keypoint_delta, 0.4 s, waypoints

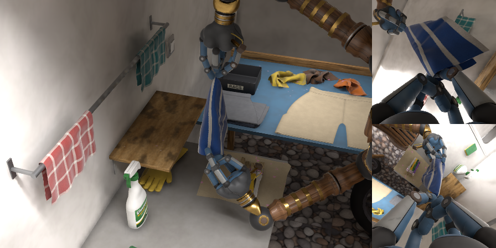R 90 735 1274, -8 100 2, -94 -8 32, 0, tips 0 -3 174, -25 0 111, 8 13 180, 18 0 144. L 70 985 1191, -59 -66 46, 31 34 89, 0, tips 0 5 175, -27 0 110, 0 -14 180, 12 0 139. Base. Camera 2206, -1 59 81, 100 1 0

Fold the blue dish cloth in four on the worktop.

R500500500500500500500500500t500502499i499500503m499496498r508500490 L501499500500501501500500501t500497498i501500504m500508496r505500490 B500500500
